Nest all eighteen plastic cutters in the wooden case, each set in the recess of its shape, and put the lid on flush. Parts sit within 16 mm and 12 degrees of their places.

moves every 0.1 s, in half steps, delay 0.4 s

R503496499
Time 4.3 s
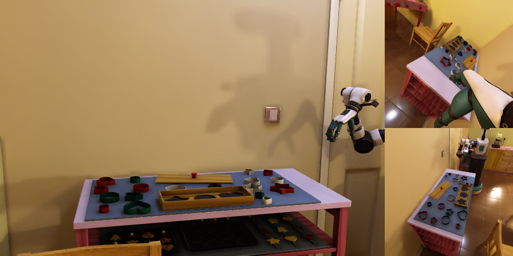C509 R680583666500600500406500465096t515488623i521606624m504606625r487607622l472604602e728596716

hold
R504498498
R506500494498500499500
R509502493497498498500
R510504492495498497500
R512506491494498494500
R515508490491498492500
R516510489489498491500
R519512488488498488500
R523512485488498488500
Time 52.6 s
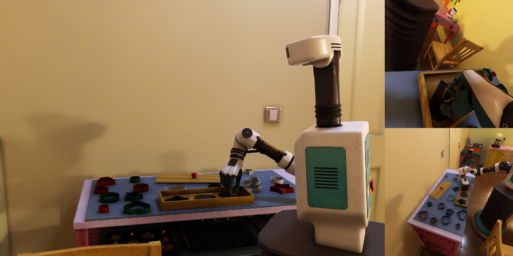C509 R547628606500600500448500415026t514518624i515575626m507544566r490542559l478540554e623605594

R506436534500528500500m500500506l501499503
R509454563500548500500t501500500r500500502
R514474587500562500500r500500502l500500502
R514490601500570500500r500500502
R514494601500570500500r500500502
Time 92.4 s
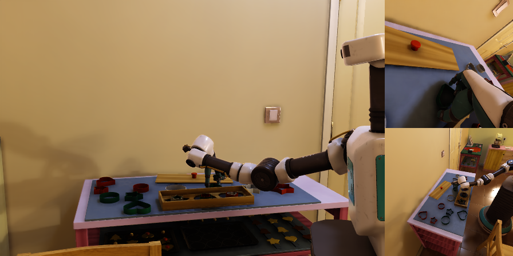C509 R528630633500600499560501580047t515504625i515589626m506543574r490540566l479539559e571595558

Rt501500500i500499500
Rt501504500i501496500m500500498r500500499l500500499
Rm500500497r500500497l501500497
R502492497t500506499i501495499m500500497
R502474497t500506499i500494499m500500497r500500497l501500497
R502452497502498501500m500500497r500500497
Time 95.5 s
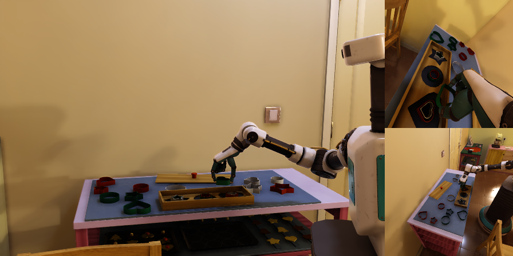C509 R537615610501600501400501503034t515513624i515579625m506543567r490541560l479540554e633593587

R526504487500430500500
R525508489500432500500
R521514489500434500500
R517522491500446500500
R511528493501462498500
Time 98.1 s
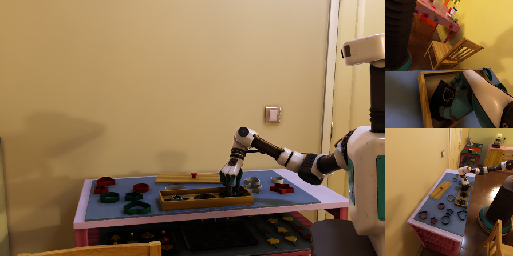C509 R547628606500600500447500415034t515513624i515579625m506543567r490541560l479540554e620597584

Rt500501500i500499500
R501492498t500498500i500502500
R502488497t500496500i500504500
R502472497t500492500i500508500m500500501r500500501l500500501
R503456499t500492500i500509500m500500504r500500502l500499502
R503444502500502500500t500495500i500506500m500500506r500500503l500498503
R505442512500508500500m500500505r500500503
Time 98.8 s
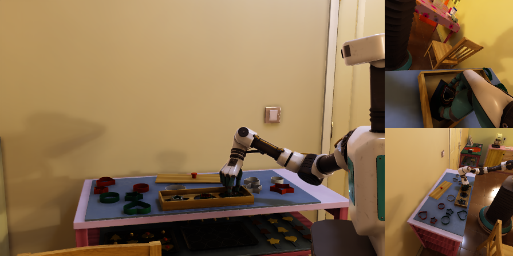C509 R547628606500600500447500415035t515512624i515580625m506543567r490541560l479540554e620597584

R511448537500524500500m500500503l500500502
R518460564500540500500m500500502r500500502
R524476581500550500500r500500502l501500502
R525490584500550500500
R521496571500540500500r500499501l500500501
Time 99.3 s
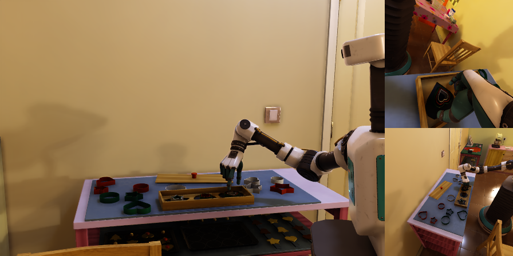C509 R547619608500600500446500416048t515503624i515590625m506543572r490541563l478538557e619594586

R515496553500532500500
R509496528
R504496509
hold
hold
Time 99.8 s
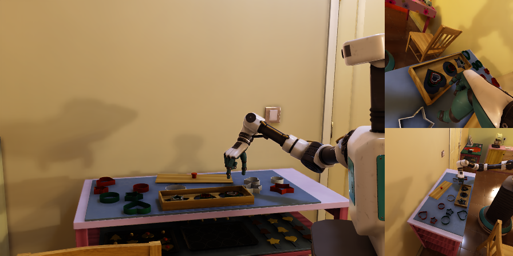C509 R552614626500600500419500441048t515503624i515590625m506543574r490541566l479538559e624586589

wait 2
B500500499
R502496497500502500500 B500501489
B501501472
B501502455
B502503443
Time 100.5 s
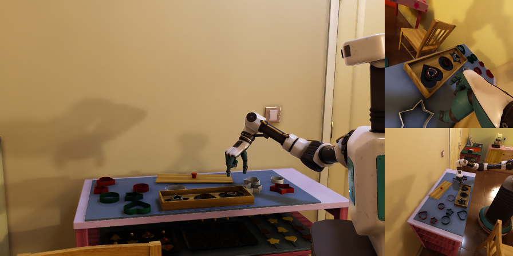C509 R553614630500600500415500447048t515503624i515590625m506543574r490540566l478539560e624586589

B502503439
B502503444
B501502458
B500501477
hold
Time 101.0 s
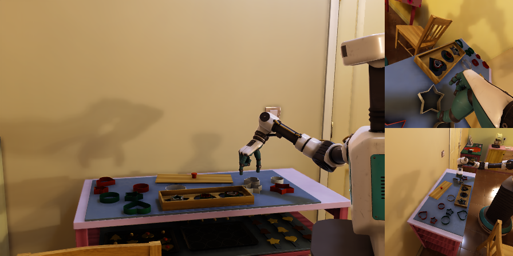C509 R568614636500600499410500456048t515503624i515590625m506543574r490540566l478539560e638585588

hold
R503496499500502500500 B500500500
R511496513500512500500
R522498534500524500500
R535500558502536501500
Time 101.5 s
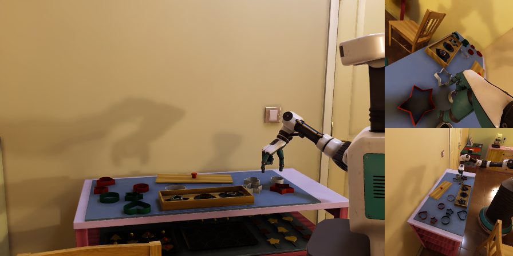C509 R593614642500600499405500470048t515503624i515590625m506543574r490540566l478539560e653586585

R543502572502546501500
R545514578501550498500
R539526567501548498500
R524538542503534499500
R514540520
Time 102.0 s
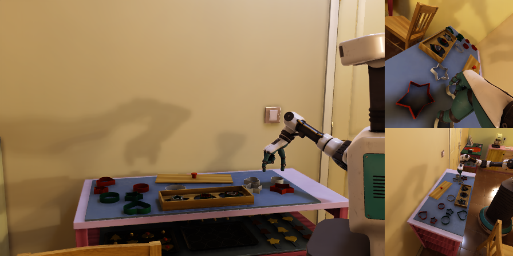C509 R597614648500600499401500483048t515503624i515590625m506543574r490540566l478539560e653584586

R505528503503504499500
hold
hold
hold
hold
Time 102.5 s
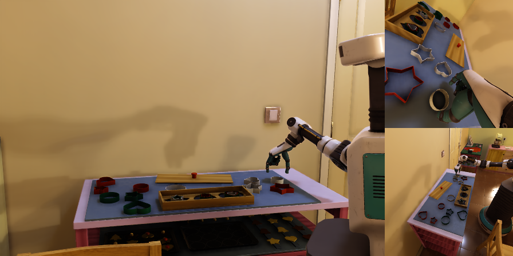C509 R604622663500600500401500516048t515503624i515590625m506543574r490540566l478539560e651585586

hold
hold
R501496494
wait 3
R501502494
R502510492
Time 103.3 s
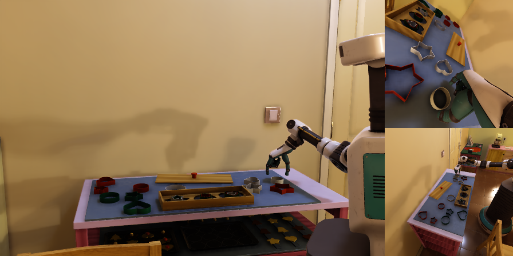C509 R604624663500600500401500516048t515503624i515590625m506543574r490540566l478539560e651585586

R504518493
R503520495
R500520496
R500516496
hold
R501500494
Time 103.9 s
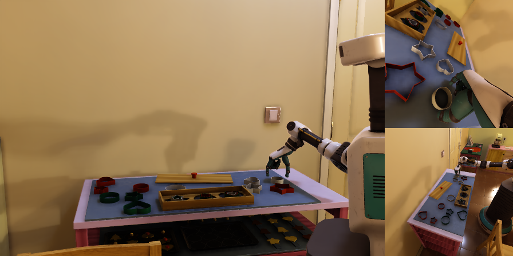C509 R604625663500600500401500516048t515503624i515590625m506543574r490540566l478539560e652586585

hold
hold
hold
Rt500512500i500488500
hold
Rt500501500i500499500
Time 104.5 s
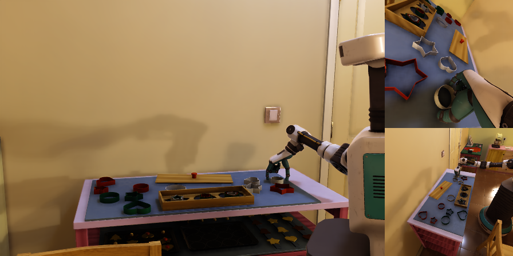C509 R605630663500600500401500516048t515503624i515590625m506543574r490540566l478539560e651587585

Rt500504500i500497500m500500499r500501499l501501499
R501482494t500505500i501495500m500500497r500500497l501500497
R501462494t500506500l501500497
R500440493500502500500t501506500i501494500m500500497r500500497
R493430489500504500500m500500497r500500497l500500498
R477436477500510500500m500500497
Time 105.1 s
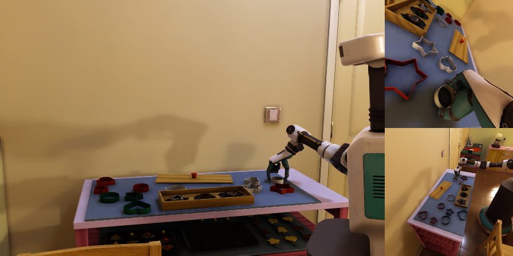C509 R605630663500600500401500516036t515511624i515582626m506543573r490540565l479539559e651587585

R448454458500518500500m500500497r500501498l500501498
R424472439500524500500
R408486427499528502500
R403494424499530502500i500495499m500501499r499501499l500501499
R402498426499530502500
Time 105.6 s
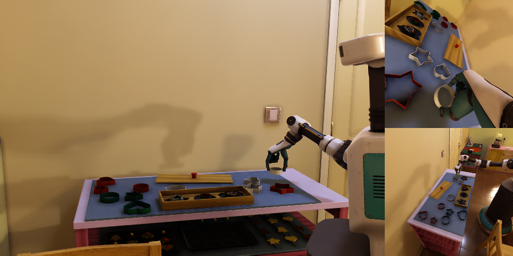C509 R603618661500600500402500519035t515512625i515581626m506543569r490540561l479539555e654584585

R404498427500530500500
R404496427500530500500
R404496427500530500500
R406494428500528500500
R402496426500530500500
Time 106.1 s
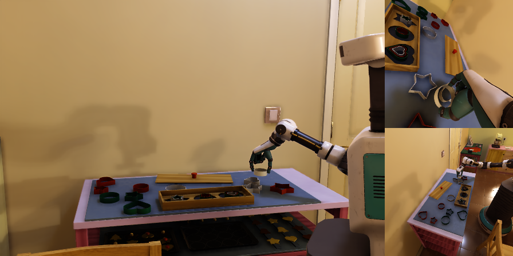C509 R579615644500600500410500543036t515512625i515581625m506544566r490542559l478541554e657591582

R404494427502530501500
R404496427500530500500
R406496428500530500500
R404498427501530498500
R404496427501530498500
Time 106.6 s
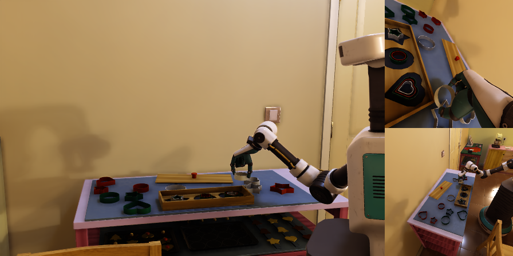C509 R557615628500600500422500562036t515512625i515581625m506544566r490542559l478541554e629611572

R406500428501528498500
R411506431500528500500
R429520444503524499500
R456534465503516499500
R481536482500508500500
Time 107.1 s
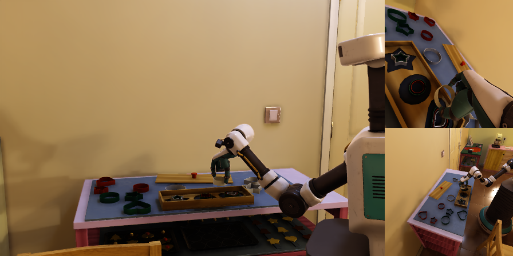C509 R531615609500600499442500582036t515512625i515581625m506544566r490542559l478541554e595616550

R495522492
hold
hold
hold
hold
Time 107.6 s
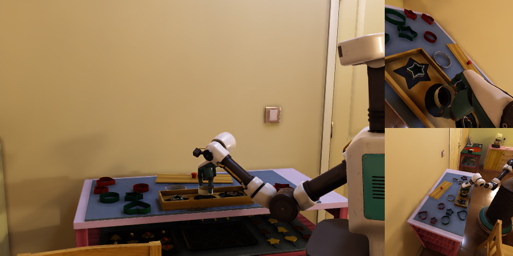C509 R518621599500600500455500589036t515512625i515581625m506544566r490542559l478541553e582614535

hold
R502498501
hold
hold
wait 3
R500498496
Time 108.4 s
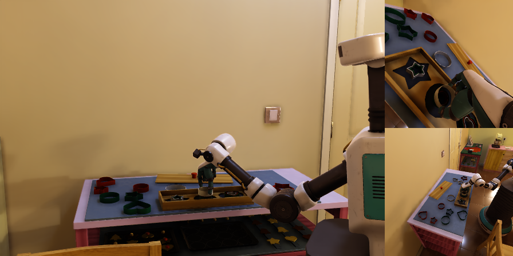C509 R518622599500600499455500589036t515512625i515581625m506544566r490542559l478541553e583614535

R500502496
R500508496
R501510498
R501510498
R501508498
R501508498
R502508497
R502508497
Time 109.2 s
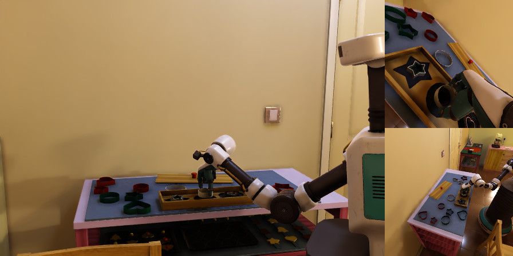C509 R518624599500600499455500589036t515512625i515581625m506544566r490542559l478541553e583615534

R502508497
R499508497
hold
hold
hold
